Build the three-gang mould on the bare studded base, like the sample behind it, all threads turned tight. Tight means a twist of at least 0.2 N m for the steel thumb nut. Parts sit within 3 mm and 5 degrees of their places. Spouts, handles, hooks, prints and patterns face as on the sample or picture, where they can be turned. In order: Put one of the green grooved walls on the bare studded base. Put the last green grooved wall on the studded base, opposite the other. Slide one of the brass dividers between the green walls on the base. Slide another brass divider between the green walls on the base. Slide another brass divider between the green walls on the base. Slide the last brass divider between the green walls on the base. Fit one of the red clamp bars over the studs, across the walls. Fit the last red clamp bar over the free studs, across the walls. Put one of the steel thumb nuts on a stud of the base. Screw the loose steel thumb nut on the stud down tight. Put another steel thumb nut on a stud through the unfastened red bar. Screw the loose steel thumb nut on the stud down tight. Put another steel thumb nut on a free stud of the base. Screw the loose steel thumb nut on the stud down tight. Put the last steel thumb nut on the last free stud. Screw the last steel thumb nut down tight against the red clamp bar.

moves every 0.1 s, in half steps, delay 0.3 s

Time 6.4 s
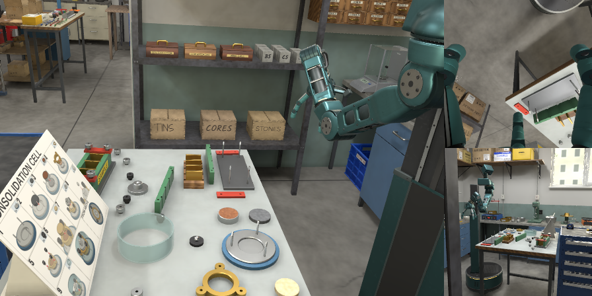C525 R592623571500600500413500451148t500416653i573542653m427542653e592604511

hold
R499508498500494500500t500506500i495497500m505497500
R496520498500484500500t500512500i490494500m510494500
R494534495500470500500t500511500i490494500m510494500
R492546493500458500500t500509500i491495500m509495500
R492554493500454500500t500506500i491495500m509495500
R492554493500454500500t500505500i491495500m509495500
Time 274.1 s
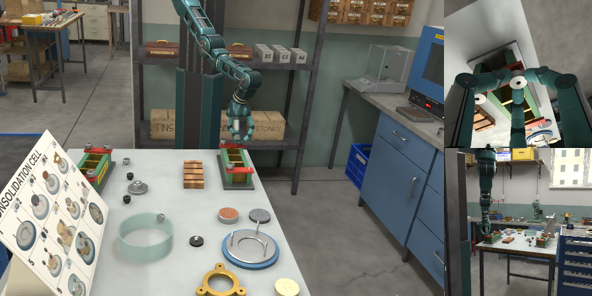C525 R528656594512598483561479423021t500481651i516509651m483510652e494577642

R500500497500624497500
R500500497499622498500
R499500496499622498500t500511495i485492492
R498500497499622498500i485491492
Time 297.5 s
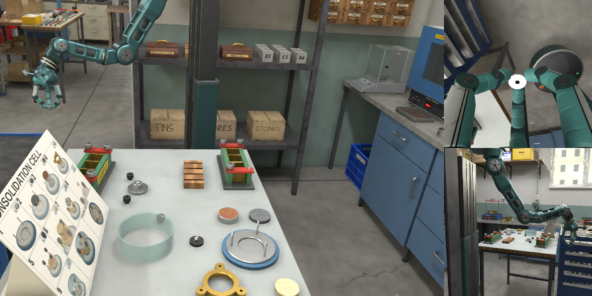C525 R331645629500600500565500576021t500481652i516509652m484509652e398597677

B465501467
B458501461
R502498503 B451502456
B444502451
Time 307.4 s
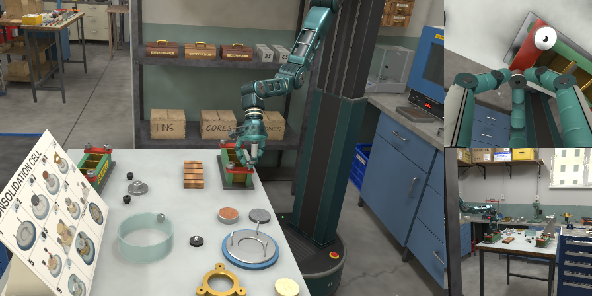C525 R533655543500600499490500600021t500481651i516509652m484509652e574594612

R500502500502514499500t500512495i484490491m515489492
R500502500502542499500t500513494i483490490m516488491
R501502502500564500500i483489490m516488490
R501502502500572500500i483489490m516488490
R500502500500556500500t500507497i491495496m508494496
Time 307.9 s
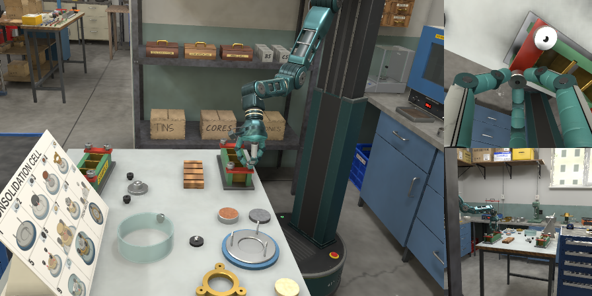C525 R533655543500600500494500600021t500481651i516509652m484509652e574594612

R500502500500530500500t500501500i500500501m500500501
Rt500499500i501500500m499500500
Rt500498500i501501500m499501500
Rt500498499i501501499m498501499
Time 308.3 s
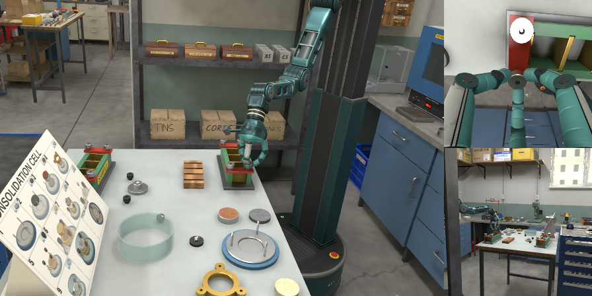C525 R533655543500600500538500593021t500481651i515509652m484509652e578597613

Rt500498500i502501500m498501500
Rt500497500i503502500m497502500
Ri504502500m497502500
Rt500498501i504502500
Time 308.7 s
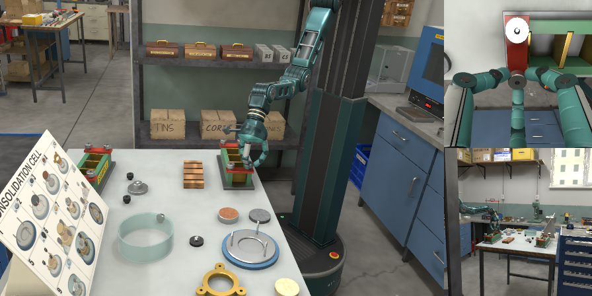C525 R533655543500600500541500591025t500478651i517510652m482511652e579597613

Rt500498501m498501500
hold
hold
hold
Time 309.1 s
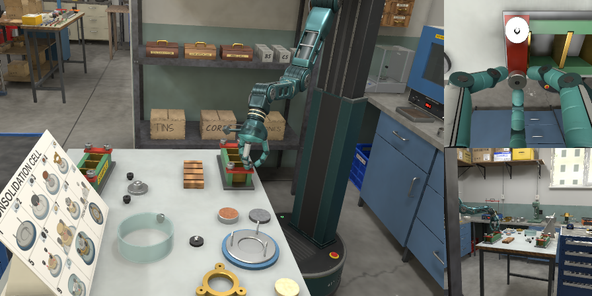C525 R533655543500600500541500591032t500475652i521512652m479512652e579597613

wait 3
R500500500504476499500
R499500498513436497500
R500498497520406497500
R501498494523396500500
R502500496521394504500
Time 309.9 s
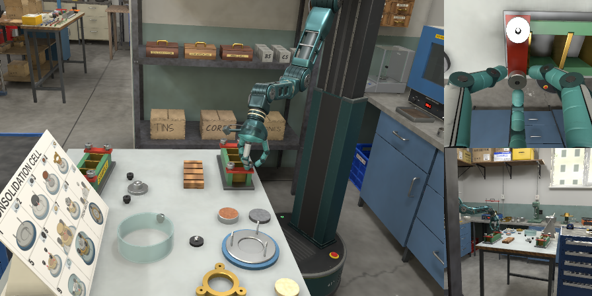C525 R534655543500600501535499593035t500474652i522513652m478513652e578597613

R503500498519394508500
R504500499515394509500
R503498500506394505500
R500498503501396502500
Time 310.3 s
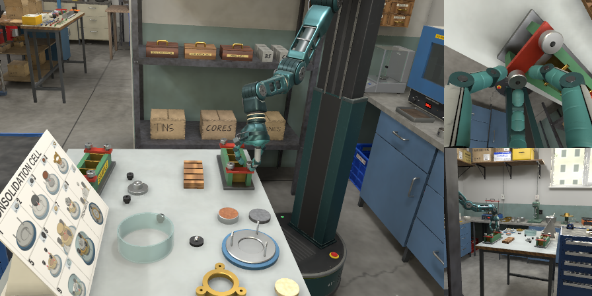C525 R533655543494599516466483592035t500474652i523513652m478513652e570587603

R498500504500396500500
R501502504500394500500
R500500503500394500500
R500500503502396499500
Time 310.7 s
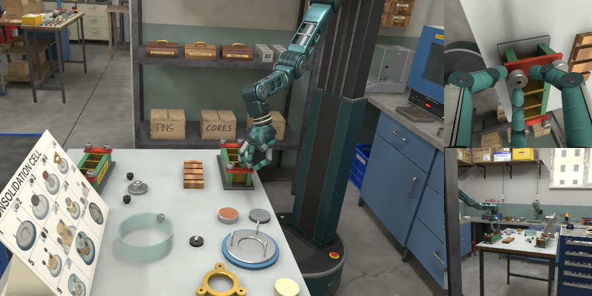C525 R534655543478597510412476541035t500474652i523513652m478513652e568580597

R500498503502394499500
R498498501500394500500
R498500501500394500500
R498500501500394500500
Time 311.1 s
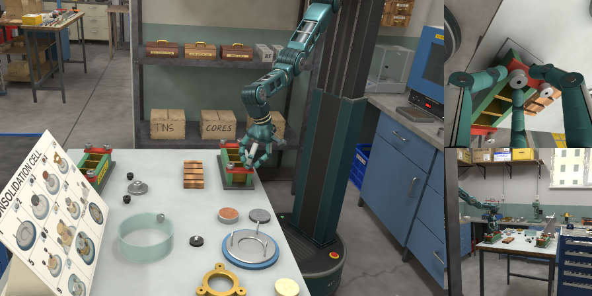C525 R533656544477597492408476469035t500474652i523513652m478513652e566577595

R498498501500396500500
R500500500500394500500
R499500498500394500500
R497500500501394502500
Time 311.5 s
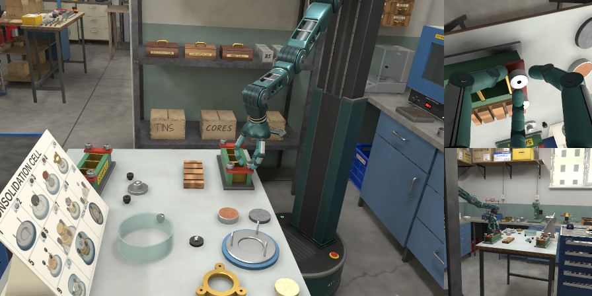C525 R533655544489597478456476413035t500474652i523513652m478513652e567575593

R497500500501396502500
R499500498500396500500
R499500498500394500500
R499500498500394500500
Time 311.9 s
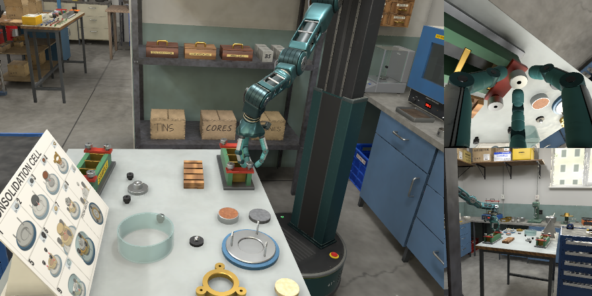C525 R533655543508597477530476408035t500474652i523513652m478513652e568577594

R500500497500396500500
R500500497498396501500
R500502497498394501500
R500500497500394500500t500505500i496498500m503498500
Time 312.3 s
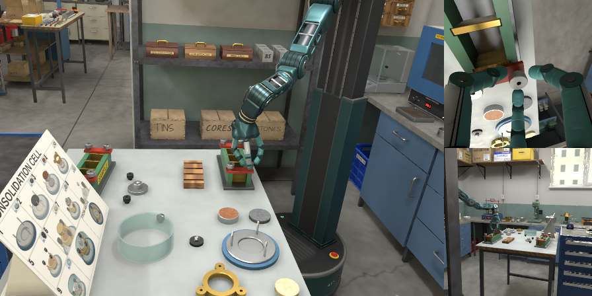C525 R533655543522597489586476454035t500474652i523513652m478513652e570581596

R500500497500394500500
R499500498500418500500t500505500i496498500m503498500
R498500501500460500500t500499500i497498500m503498500
Rt500503499i495497498m504498499
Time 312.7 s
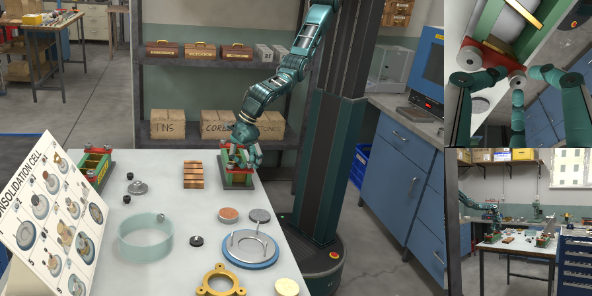C525 R533655543523597507593475527034t500475652i522513652m478513652e571584598

Rt500509496i489494494m511494495
R500500500t500515494i483490491m517490491
Rt500512495i486492493m514492493
Ri486492493m514492493
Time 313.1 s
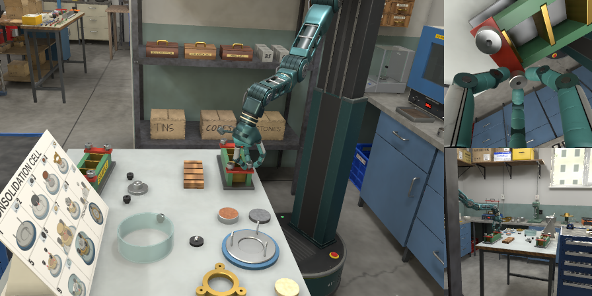C525 R533655543519597515577475559025t500478652i517510652m481511652e571584599

R501498502500526500500
R500498503500574500500i487493493m513493493
R501500504500608500500t500510496
R501500504500620500500
R501498504500622500500
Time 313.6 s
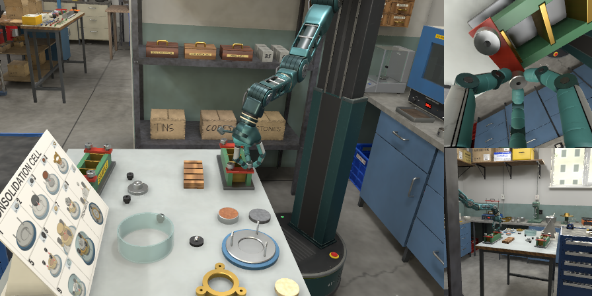C525 R533655543520597514581476554021t500481652i516509651m483510651e571584599

R501500504500622500500i488494494m512493494
R502500503500620500500i489494494
R502498503502620499500t500509496m511494494
R504500502502620499500
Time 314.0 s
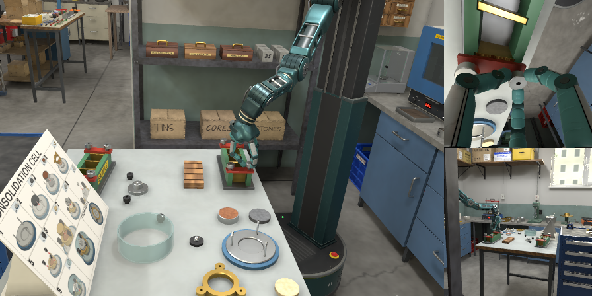C525 R533655543524597494594476477021t500481652i516509651m483510651e571583598

R503500500500622500500i490494495
R503498500500620500500
R503498500499620498500i489494494m512494494
R502500499499620498500i488494494
